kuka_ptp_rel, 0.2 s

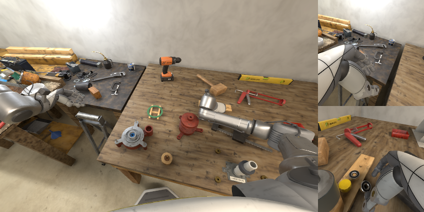R joints 29 54 -56 96 17 -98 165, 611 -487 34, 45 -17 -88, -31 -95 2, 25, tips 15 22 122, 17 80 124, 7 47 81, -11 44 71. L joints 31 90 -38 117 -121 34 -89, 580 321 265, 27 -58 -77, -91 -42 0, 34, tips 14 -26 134, 26 -76 135, 7 -76 136, -11 -43 71. Torso joints 893. Base. Camera 132 -10 689, 65 -9 -76, -14 -99 0

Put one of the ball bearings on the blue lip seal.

R: PTP_REL {A1 -1.19, A2 -2.76, A3 2.33, A4 -3.88, A5 -2.57, A6 1.66, A7 -2.30}
R: GRIP(25.5)
L: PTP_REL {A1 -0.04, A2 0.08, A3 0.04, A4 0.08, A5 -0.01, A6 -0.02, A7 0.07}
L: GRIP(33.6)
